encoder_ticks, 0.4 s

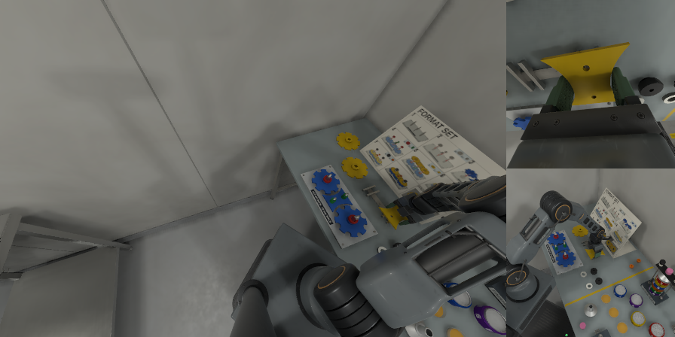R joints 23 46 98 0 36 14, 496 -188 903, 0 0 -100, -61 -79 0, 63. Torso joints 588. Base. Camera -3 203 1600, 43 28 -86, 55 -84 0
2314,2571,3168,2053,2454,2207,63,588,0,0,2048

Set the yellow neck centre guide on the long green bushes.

2217,2452,3294,2054,2448,2304,51,588,0,0,2048
